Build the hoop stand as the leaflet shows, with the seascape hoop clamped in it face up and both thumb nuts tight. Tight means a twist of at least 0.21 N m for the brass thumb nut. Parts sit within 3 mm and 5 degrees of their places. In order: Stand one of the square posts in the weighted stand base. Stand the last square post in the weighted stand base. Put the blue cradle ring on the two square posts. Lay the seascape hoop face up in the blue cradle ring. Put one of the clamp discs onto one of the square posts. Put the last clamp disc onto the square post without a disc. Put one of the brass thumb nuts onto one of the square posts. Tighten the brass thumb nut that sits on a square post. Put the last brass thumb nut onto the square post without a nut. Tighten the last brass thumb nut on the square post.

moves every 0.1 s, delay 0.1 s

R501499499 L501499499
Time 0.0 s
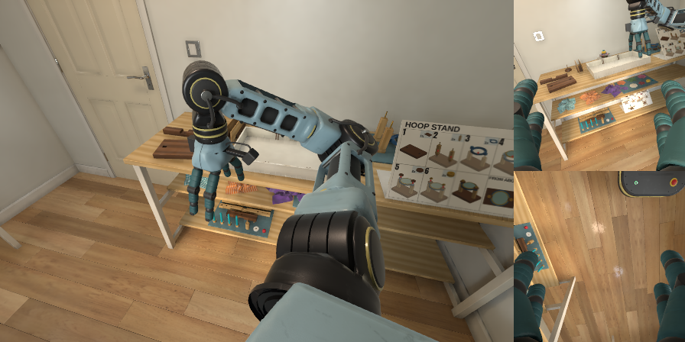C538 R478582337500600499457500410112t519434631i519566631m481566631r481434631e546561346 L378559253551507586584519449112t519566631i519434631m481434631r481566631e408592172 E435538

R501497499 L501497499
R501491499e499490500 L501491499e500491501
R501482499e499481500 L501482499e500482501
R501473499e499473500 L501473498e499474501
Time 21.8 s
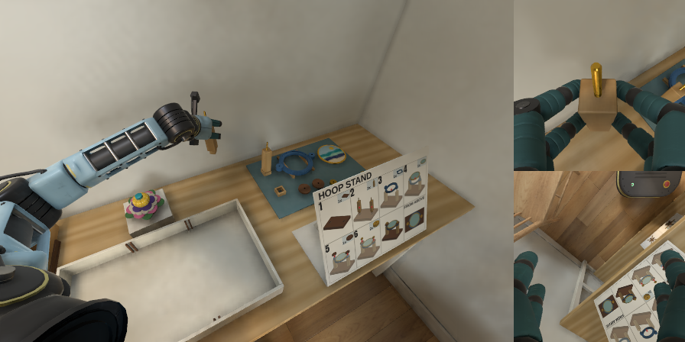C546 R603579256499600500406500535112t519434631i519566631m481566631r481434631e619558188 L460602394512562578599500484023t519519630i519480631m481480631r481519631e399577303 E520546

B443503566
B437503572
B433503576
B430502580
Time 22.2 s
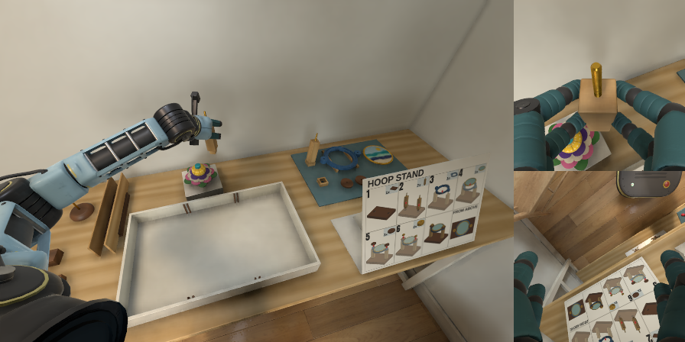C546 R603579257499600499406500535112t519434631i519566631m481566631r481434631e619557189 L460603395512562578599500484023t519519630i519480631m481480631r481519631e401577305 E520546

B429502582
B429502582
B431503580
B433503577
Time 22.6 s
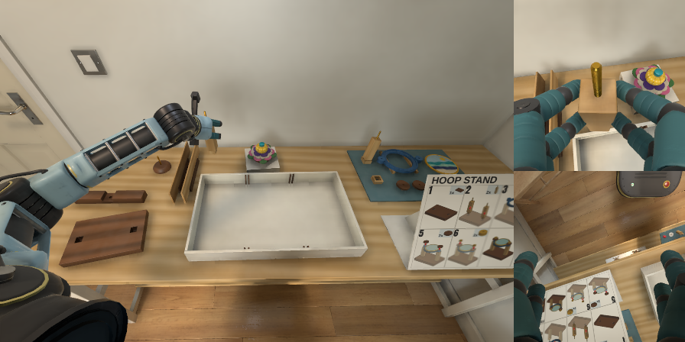C546 R604578257500600500406500535112t519434631i519566631m481566631r481434631e620557190 L460602395513562578599500484023t519519630i519480631m481480631r481519631e402577306 E520546

B437502572
B442502566
B448503560
B455503552
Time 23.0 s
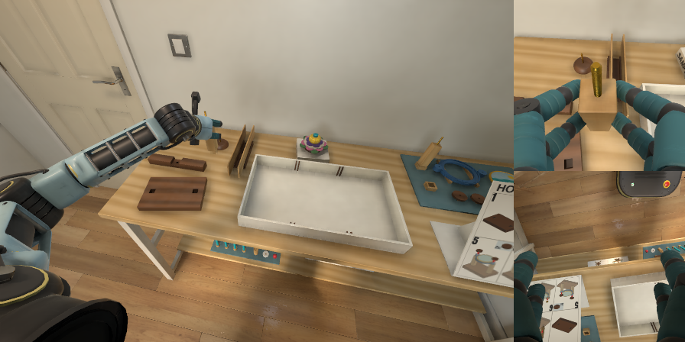C546 R604579257500600500406500535112t519434631i519566631m481566631r481434631e620557190 L460602395513562578599500484023t519519630i519480631m481480631r481519631e402577305 E520546

B463502542
B472502532
L502500501 B482502521
B491501511
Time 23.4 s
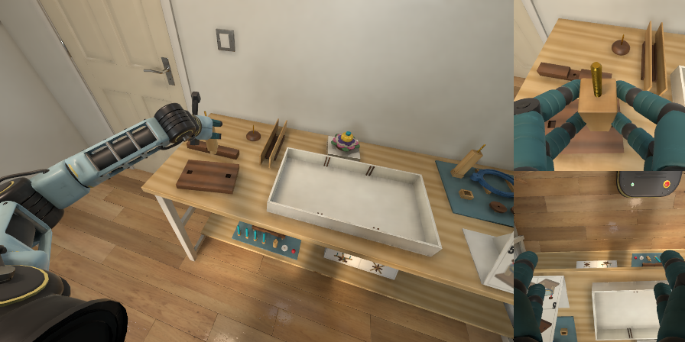C546 R604578258500600500406500535112t519434631i519566631m481566631r481434631e619557191 L460602396513561578599500484023t519519630i519480631m481480631r481519631e399577301 E520546

hold
hold
hold
hold
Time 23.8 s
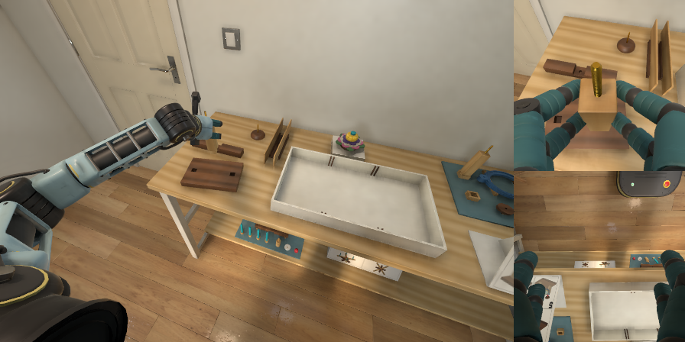C546 R604579257499600499406500535112t519434631i519566631m481566631r481434631e618557190 L460603395512562578599500484023t519519630i519480631m481480631r481519631e398577300 E520546

hold
hold
Lt500473487i500544469
hold
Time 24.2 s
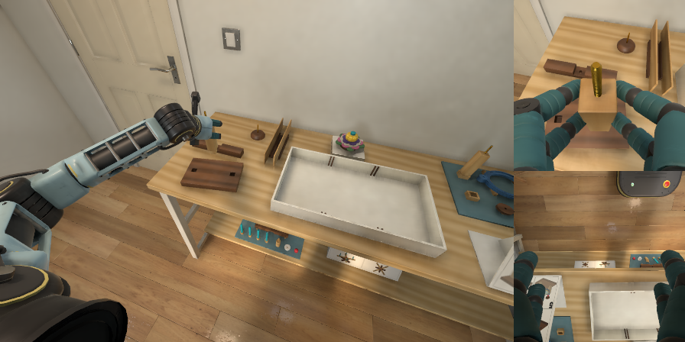C546 R604579257500600500406500535112t519434631i519566631m481566631r481434631e619557190 L460602395512562578599500484023t519519630i519480631m481480631r481519631e398577300 E520546

hold
hold
hold
L492507503
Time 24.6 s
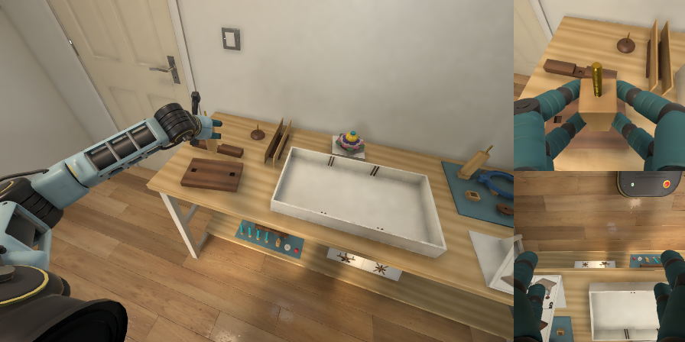C546 R604579257499600500406500535112t519434631i519566631m481566631r481434631e618557190 L460602395512562578599500484023t519519630i519480631m481480631r481519631e398577300 E520546

L484517509
L472531516
L463541522
L456547525
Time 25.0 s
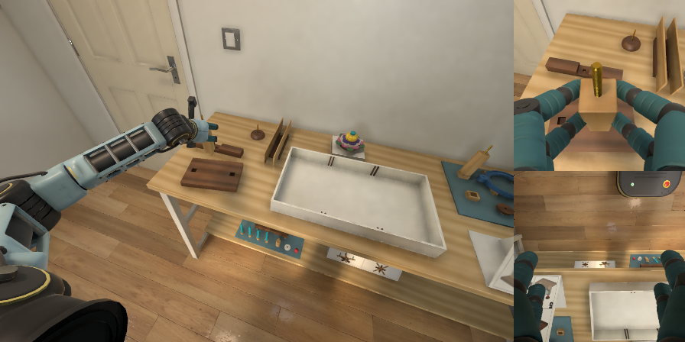C546 R604579257499600500406500535112t519434631i519566631m481566631r481434631e618557190 L455609399512562578599500484023t519519630i519480631m481480631r481519631e397578299 E520546

L453550526
L454548525501501500500
L458545523
L466536519
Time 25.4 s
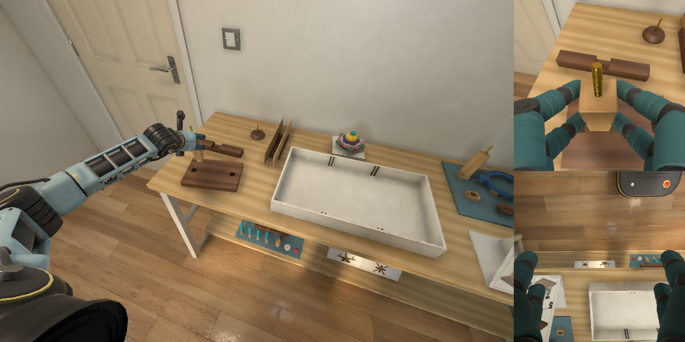C546 R604579257499600500406500535112t519434631i519566631m481566631r481434631e619557190 L441625408513562578599500483023t519519630i519480631m481480631r481519631e397580298 E520546

L475526514
L485514507
hold
L497501500
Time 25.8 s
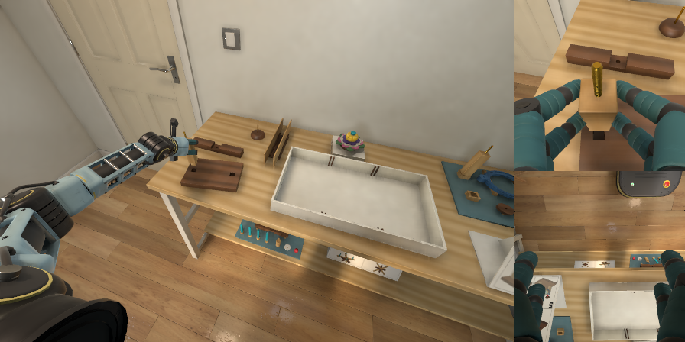C546 R604579257499600500406500535112t519434631i519566631m481566631r481434631e619557190 L433633413514561578599500483023t519519630i519480631m481480631r481519631e400582299 E520546

hold
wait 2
L500500498500499500500
L501501496
L501503494499499501500
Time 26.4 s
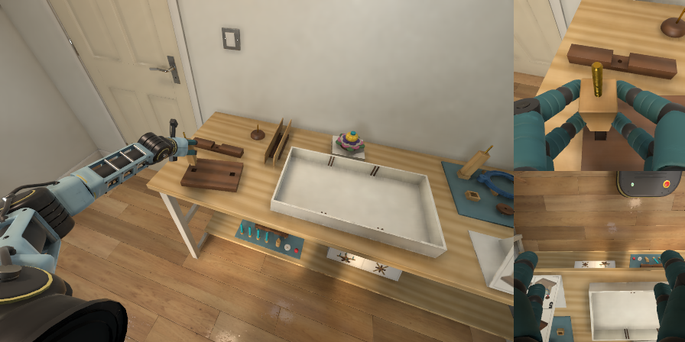C546 R604579257499600500406500535112t519434631i519566631m481566631r481434631e619557190 L432634413513561578599500483023t519519630i519480631m481480631r481519631e400583300 E520546

L500503493499498501500
L500503493
L500503493500498501500
L500504494
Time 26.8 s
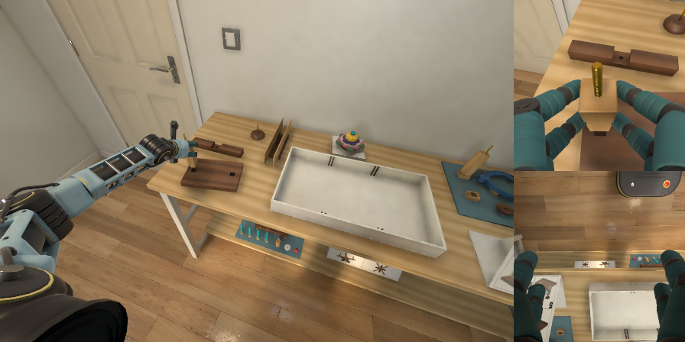C546 R604579257499600500406500535112t519434631i519566631m481566631r481434631e619557190 L432635412511562578599501485023t519519630i519480631m481480631r481519631e400583299 E520546

L501505495
L501506497
L500506498499500500500
L500506499
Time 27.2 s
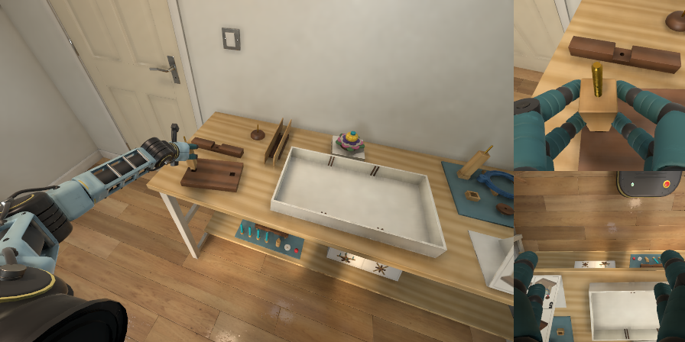C546 R604579257499600500406500535112t519434631i519566631m481566631r481434631e619557190 L433637410510562578599502486023t519519630i519480631m481480631r481519631e400584298 E520546

L500506499
L500506499
L499505499
L499505498
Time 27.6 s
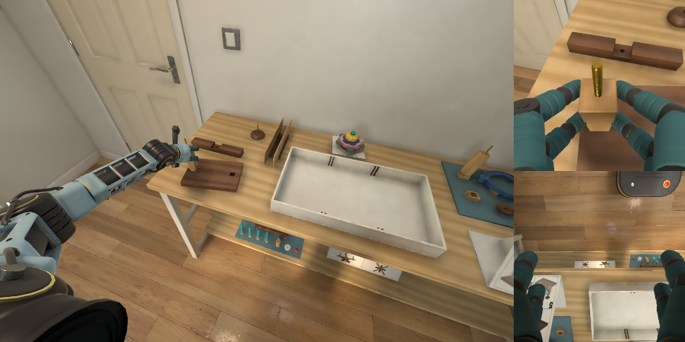C546 R604579257499600500406500535112t519434631i519566631m481566631r481434631e619557190 L433639410510563577599501486023t519519630i519480631m481480631r481519631e400585298 E520546

L500506499
L500506499
L500506499t500473488m500543469r500458471
L500506499
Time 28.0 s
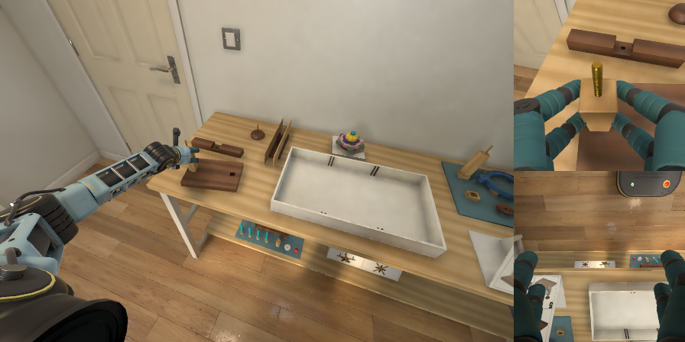C546 R604579257499600500406500535112t519434631i519566631m481566631r481434631e619557190 L432642410510563577599501486023t519519630i519480631m481480631r481519631e401586299 E520546

L500506499
L500504499
L499502499
hold
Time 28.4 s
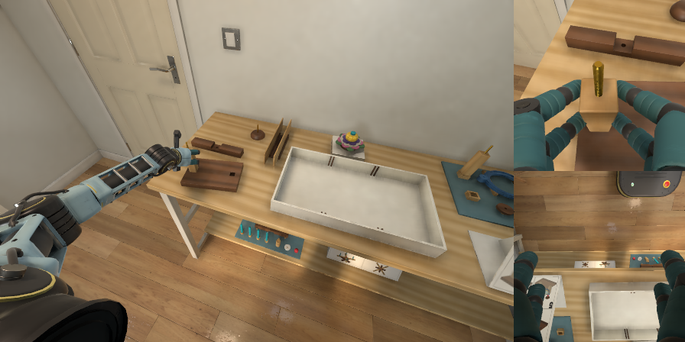C546 R604579257499600500406500535112t519434631i519566631m481566631r481434631e619557190 L433644410510563577599501486023t519519630i519480631m481480631r481519631e402586299 E520546

hold
Lt500479492i500536480m500535480r500466481
Lt500493498i500513495m500513495r500487495
Lt500501500i500499500m500499500r500501500
Lt500503500i500497500m500497500r500503500
Lt500505500i500496500m500495500r500504500
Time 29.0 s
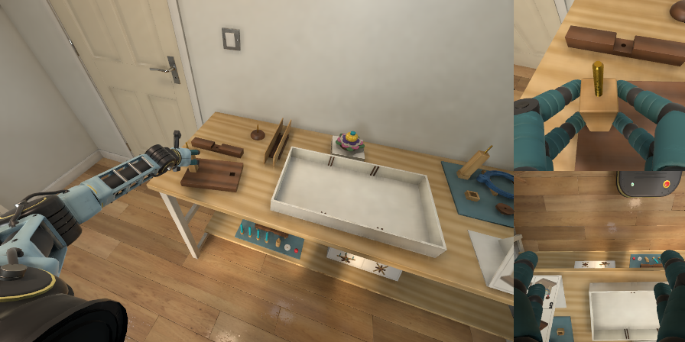C546 R604579257499600500406500535112t519434631i519566631m481566631r481434631e618557191 L432644410510563577599501486026t519520630i519479631m481479631r481521631e402587299 E520546

Lt500517500i500484500m500484500r500517500
Lt500515500
Lt500509500i500490500m500490500r500511500
L500499498r500504500
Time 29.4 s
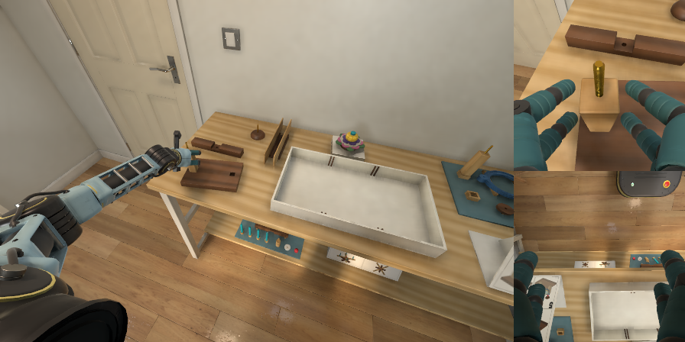C546 R604579257499600500406500535112t519434631i519566631m481566631r481434631e619557190 L432644410510563577599501486052t519535631i519467631m481467631r481534631e402587299 E520546

hold
L500498498
L499493491
L498486483
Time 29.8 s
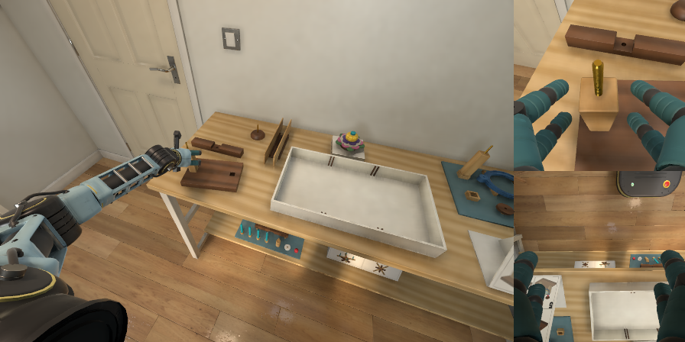C546 R604579257499600500406500535112t519434631i519566631m481566631r481434631e619557190 L432644410510563577599501486057t519537631i519463631m481463631r481537631e402587299 E520546

L497476473
L499469467500501500500t500503501i500497500m500497500r500503500
L504460467499504500500
L512454470497508501500t500505500i500495500m500495500r500505500
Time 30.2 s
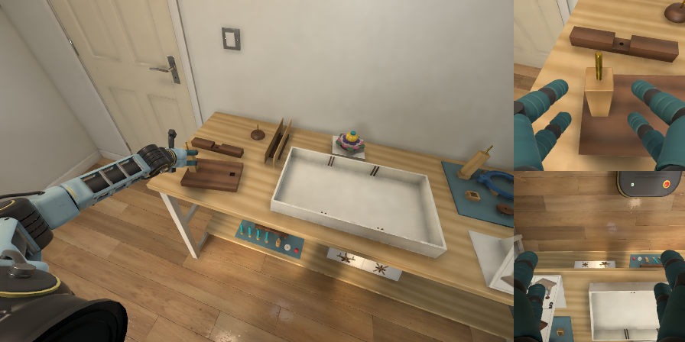C546 R604579257499600500406500535112t519434631i519566631m481566631r481434631e619557190 L432636402510563577599502486060t519538631i519462631m481462631r481538631e395582294 E520546

L526455476495516501500i500496500m500496500
L539462481493524502500t500503500i500496500m500496500r500503500
L548477484493529501500
L549491486494530501500
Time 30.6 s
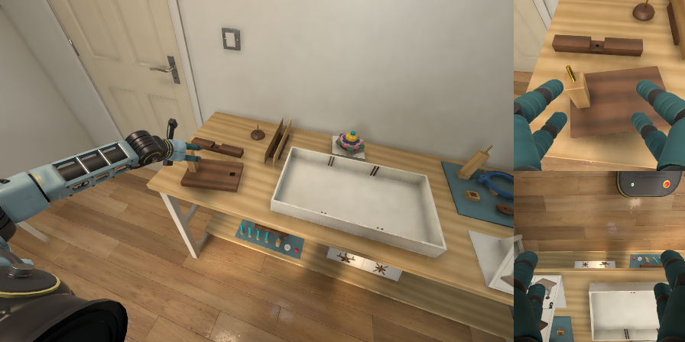C546 R604579257499600500406500535112t519434631i519566631m481566631r481434631e619557190 L440623394522567571595503469069t519543631i519458631m481458631r481542631e388572291 E520546

L542501489496526500500
L532505491498520499500
L519503494
hold
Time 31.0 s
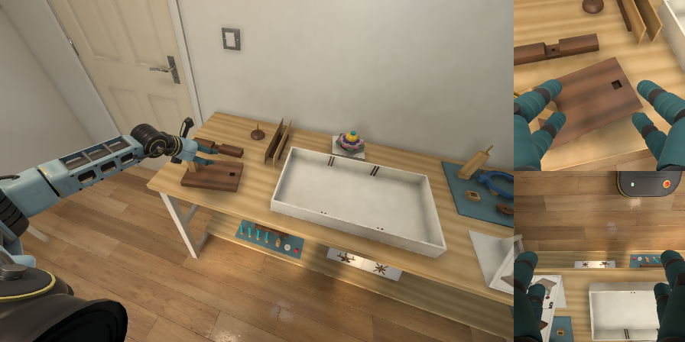C546 R604579257499600500406500535112t519434631i519566631m481566631r481434631e619557190 L454623390539570560583501444070t519543631i519457631m481457631r481543631e390573294 E520546

L503500498
hold
hold
hold
B504499496
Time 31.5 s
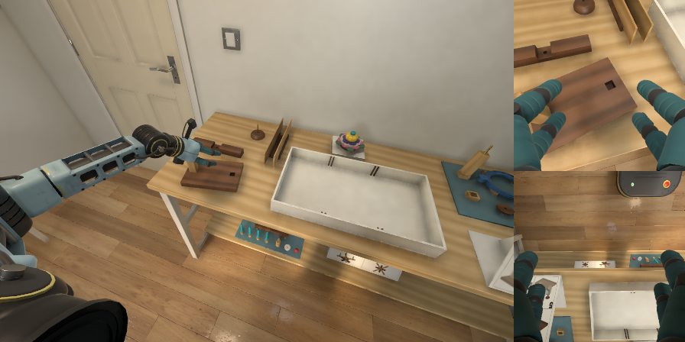C546 R604579257499600500406500535112t519434631i519566631m481566631r481434631e619557190 L455623390541570559581501442070t519543631i519457631m481457631r481543631e391574294 E520546

B510497489
B517496481
B524494474
B531491466
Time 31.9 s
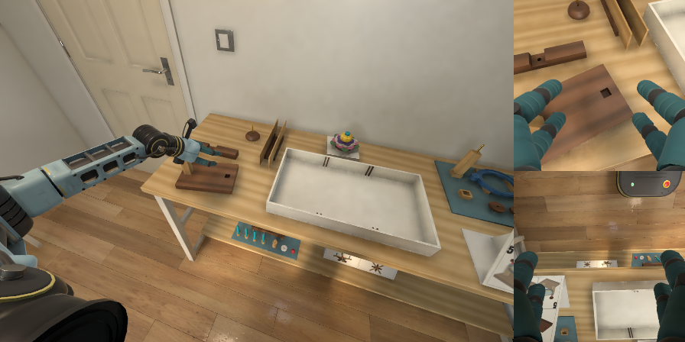C546 R604578258500600500406500535112t519434631i519566631m481566631r481434631e620557191 L456623391542570559581500442070t519543631i519457631m481457631r481543631e393574297 E520546

B537489459
B542488453
B547486448
B552484443
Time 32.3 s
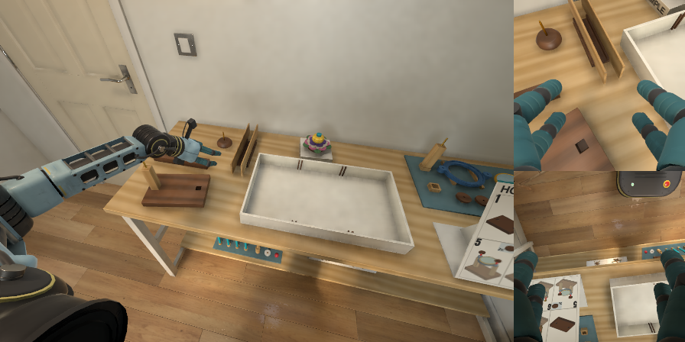C546 R604579257500600500406500535112t519434631i519566631m481566631r481434631e619557191 L455623390541570559581500442070t519543631i519457631m481457631r481543631e391574295 E520546

B555483438
B558482435
B560481433
B561481432
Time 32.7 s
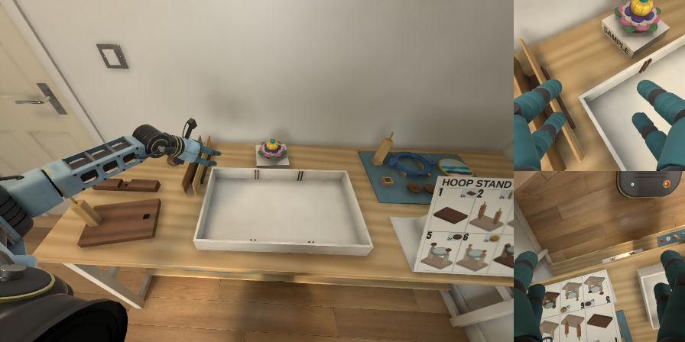C546 R604579257500600500406500535112t519434631i519566631m481566631r481434631e620557190 L455624390541570558581500442070t519543631i519457631m481457631r481543631e395574300 E520546

B561481431
B561481432
B560481433
B558482435
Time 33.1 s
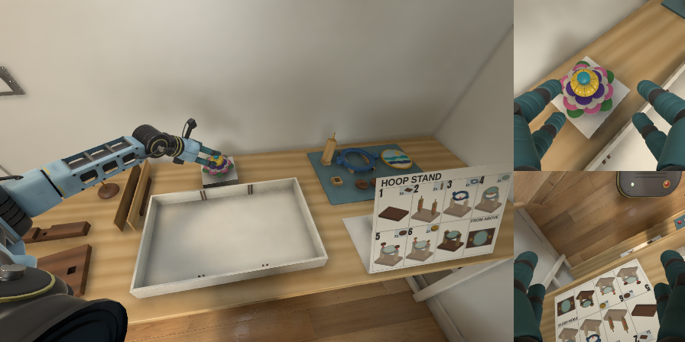C546 R604579257500600500406500535112t519434631i519566631m481566631r481434631e619557190 L455624390541570558581500442070t519543631i519457631m481457631r481543631e391573294 E520546

B555483439
B551485443
B546486448
B541488454
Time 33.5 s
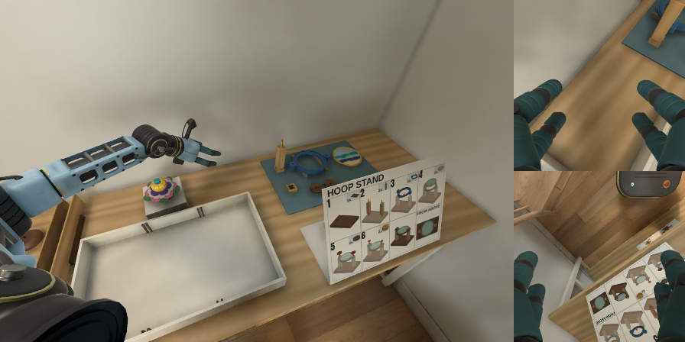C546 R603579257499600499406500535112t519434631i519566631m481566631r481434631e618557189 L455624390541570558581500442070t519543631i519457631m481457631r481543631e390573293 E520546

B536490460
B530492467
B523493474
B516495482
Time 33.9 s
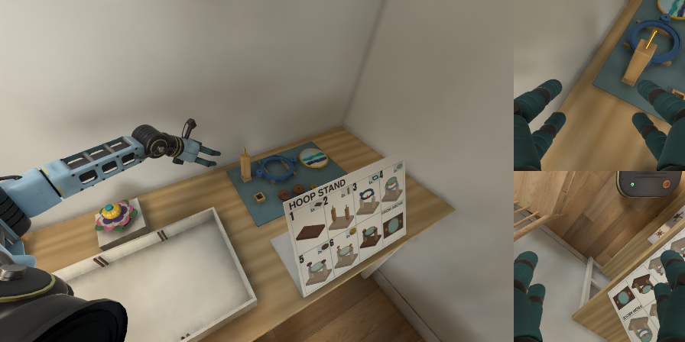C546 R603579257499600500406500535112t519434631i519566631m481566631r481434631e619558189 L455623390541570558581501442070t519543631i519457631m481457631r481543631e392573296 E520546

B509498490
hold
hold
hold
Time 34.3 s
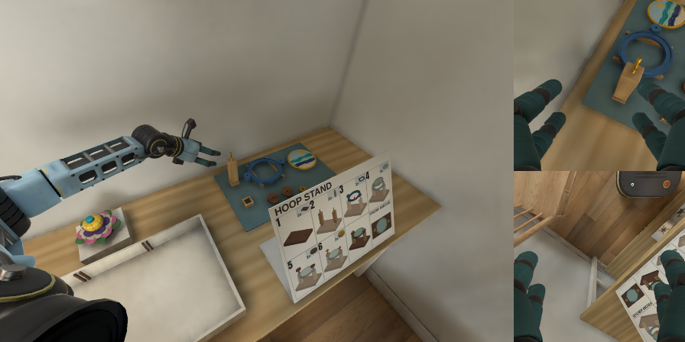C546 R603579257499600500406499535112t519434631i519566631m481566631r481434631e618558190 L455623390541570559581501442070t519543631i519457631m481457631r481543631e390573294 E520546

hold
hold
hold
hold
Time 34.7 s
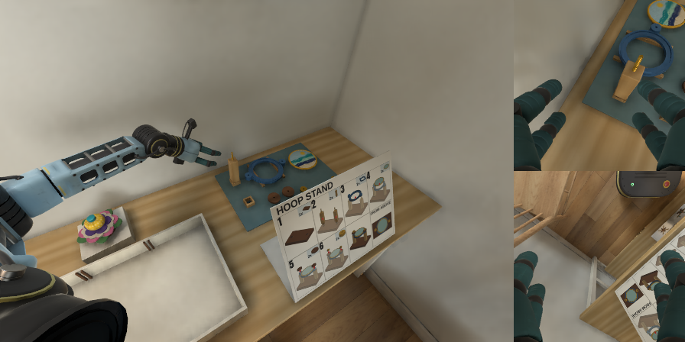C546 R604579257499600500406500535112t519434631i519566631m481566631r481434631e619557190 L455623390541570558581500442070t519543631i519457631m481457631r481543631e391574294 E520546

hold
L505506499500507499500m500501500
L511513500501516498500t500495500i500508500m500508500r500492500
L519522502502526496500t500497500i500503500m500503500r500497500
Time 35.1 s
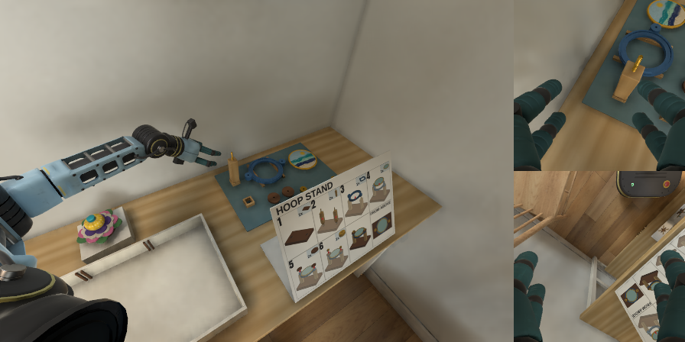C546 R604579257499600500406500535112t519434631i519566631m481566631r481434631e619557190 L456624390542570558581500441070t519543631i519457631m481457631r481543631e391574295 E520546

L524528504504531494500t500490499i500516499m500515499r500484499
L527530506506529493500t500499500i500501500m500501500r500499500
L528529507506524494500i500498500m500498500r500503500
L528526508505515496500i500494500
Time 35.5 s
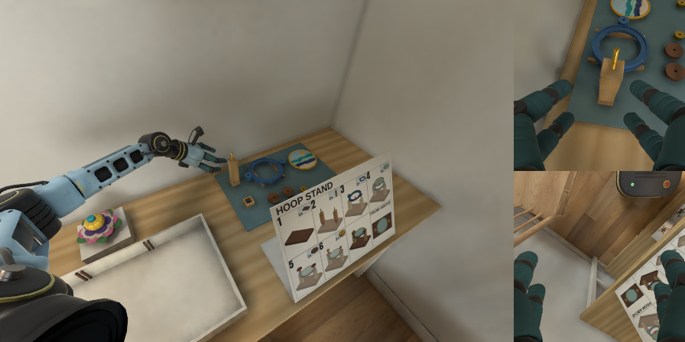C546 R604579257499600500406500535112t519434631i519566631m481566631r481434631e619557190 L463632391561566544559498419053t519536631i519467631m481467631r481533631e398582298 E520546

L527523510
L523520510
L519516509t500494500i500506500m500506500r500494500
L512511505t500488500i500512500m500512500r500488500
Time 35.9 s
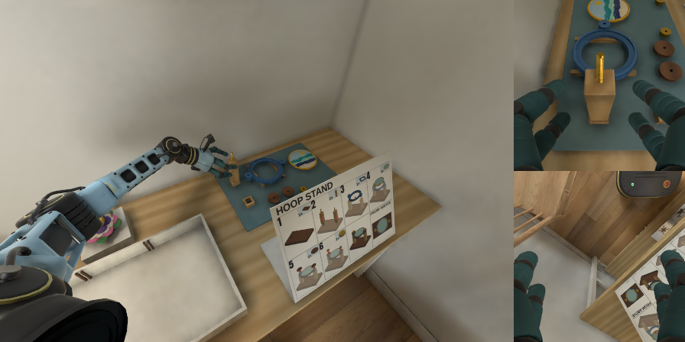C546 R604579257500600500406500535112t519434631i519566631m481566631r481434631e618557190 L472640394570561537548499412061t519539631i519462631m481462631r481539631e409589303 E520546

Lt500488500i500512500m500512500r500488500
Lt500488500i500512500m500512500r500488500
Lt500487500i500512500m500512500r500487500
Lt500489500i500512500m500512500r500488500
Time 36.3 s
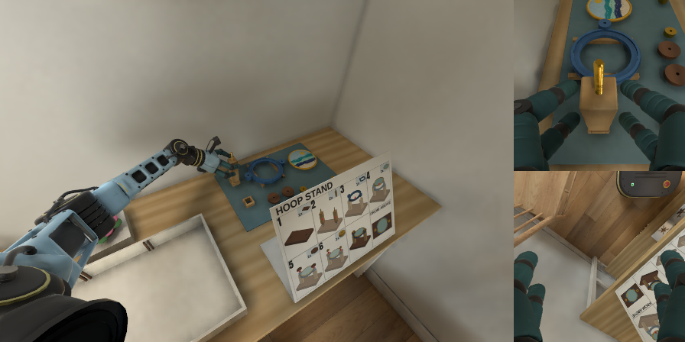C546 R603579257499600500406500535112t519434631i519566631m481566631r481434631e618557190 L475643396569562538548500412036t519526631i519474631m481474631r481527631e413591304 E520546

Lt500492497i500512496m500512496r500487496
Lt500481491i500529486m500529486r500472486
Lt500471483i500543472m500542472r500459473
Lt500470483i500544470m500543470r500458471
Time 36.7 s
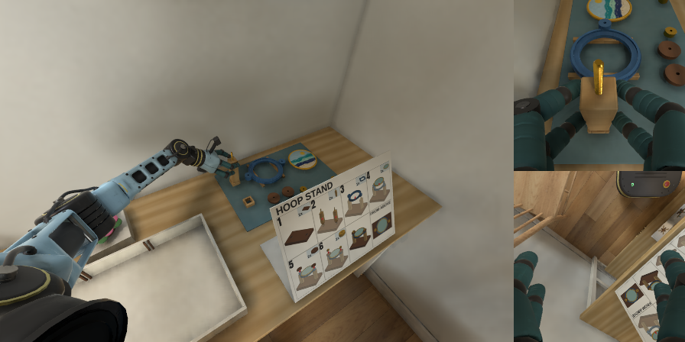C546 R604579257499600500406500535112t519434631i519566631m481566631r481434631e618557190 L475643396569562538548500412024t519519631i519479631m481479631r481520631e413591304 E520546

Lt500471484
Lr500459472
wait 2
L499486499
L498472500500498500500
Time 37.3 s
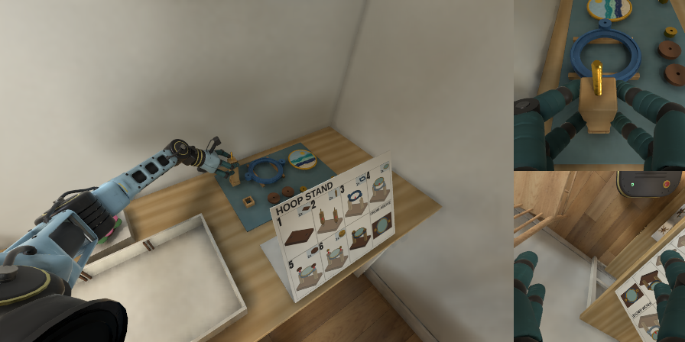C546 R604579257499600500406500535112t519434631i519566631m481566631r481434631e618557190 L475643396569562538548500412023t519518630i519479631m481480631r481519631e413591304 E520546

L491455501499490501500
L484444501499481501500
L476437502499470501500
L471436502499462501500
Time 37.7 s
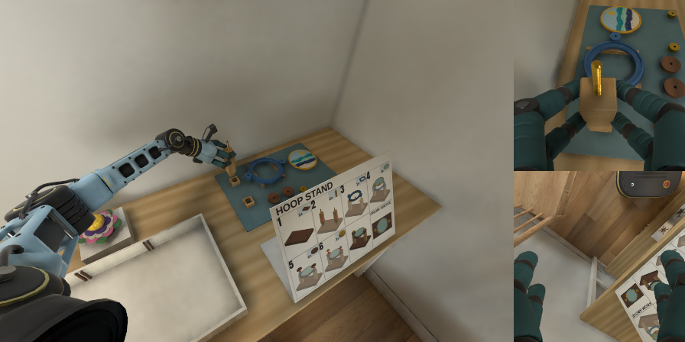C546 R603579257499600500406500535112t519434631i519566631m481566631r481434631e618557190 L472629396562563546559500419023t519518630i519479631m481480631r481519631e406585303 E520546

L469438502500458499500
L470440503501458498500
L474449504503464498500
L480461504503472498500
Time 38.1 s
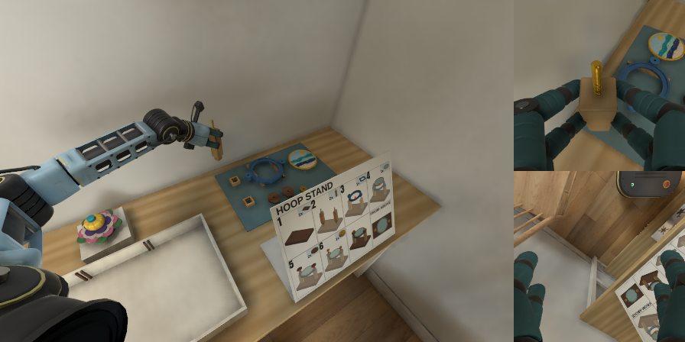C546 R604579257499600500406500535112t519434631i519566631m481566631r481434631e619557190 L463612398540564566586500448023t519518630i519479631m481480631r481519631e396574300 E520546

L487477503503483498500
L493488501
hold
L499498499500499500500
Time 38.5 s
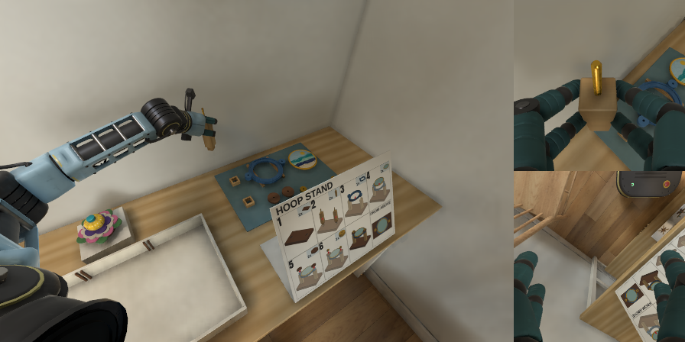C546 R604579257499600500406500535112t519434631i519566631m481566631r481434631e618557190 L457602399523561576596500471023t519518630i519479631m481480631r481519631e394572299 E520546

hold
hold
hold
B499500502
Lt500472485i500544470m500543470 B496500509
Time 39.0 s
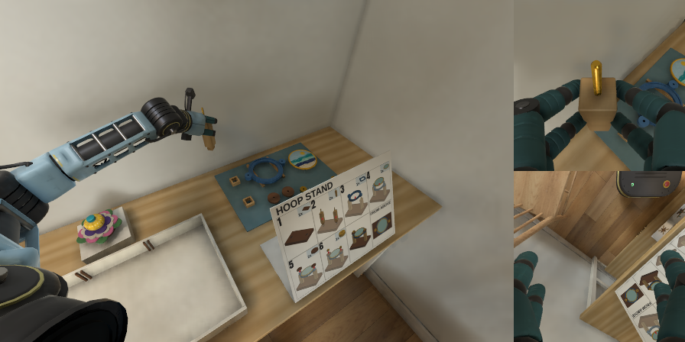C546 R604579257499600500406500535112t519434631i519566631m481566631r481434631e618557190 L457602400523561576596500471023t519518630i519479631m481480631r481519631e395572299 E520546

B491500518
B486500528
B481500538
B477500547
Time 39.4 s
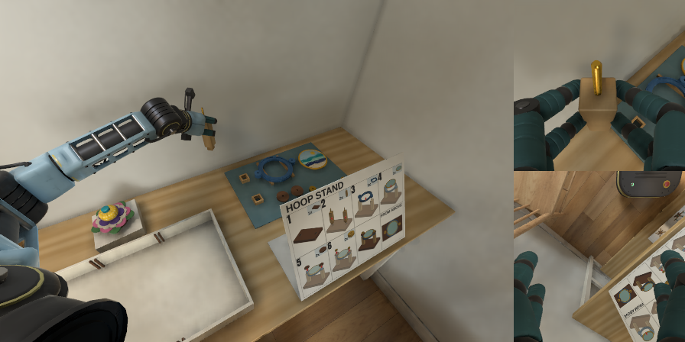C546 R603579257499600499406500535112t519434631i519566631m481566631r481434631e618558189 L457602399523561576596500471023t519518630i519479631m481480631r481519631e394572298 E520546

B473499555
B470499562
B467499569
L500499498 B465498574
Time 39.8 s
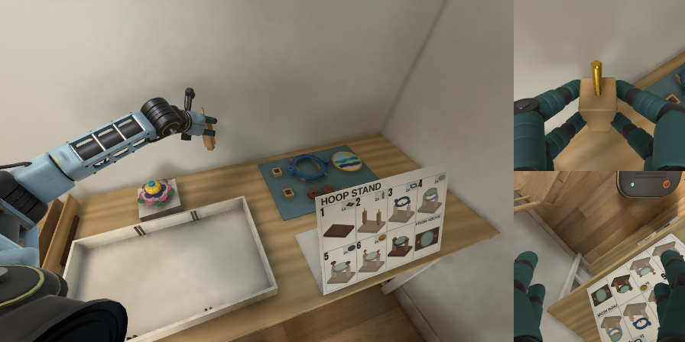C546 R603579257499600500406500535112t519434631i519566631m481566631r481434631e618558190 L457602399523561576596500471023t519518630i519479631m481480631r481519631e395572299 E520546

B463498578
B461498580
B460498582
B460498583
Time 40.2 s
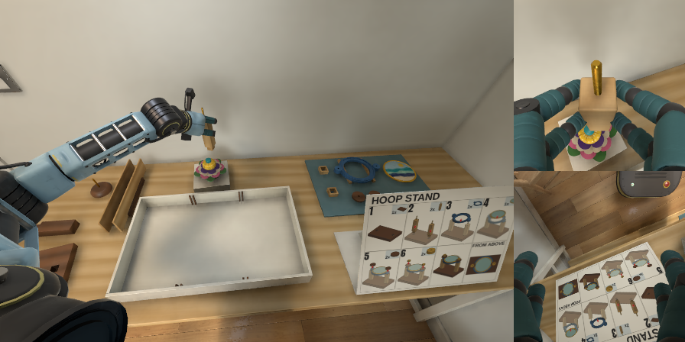C546 R604579257499600499406500535112t519434631i519566631m481566631r481434631e619557188 L457602399523561576596500471023t519518630i519479631m481480631r481519631e398572304 E520546

B460498582
B461498580
B463498577
B466498572
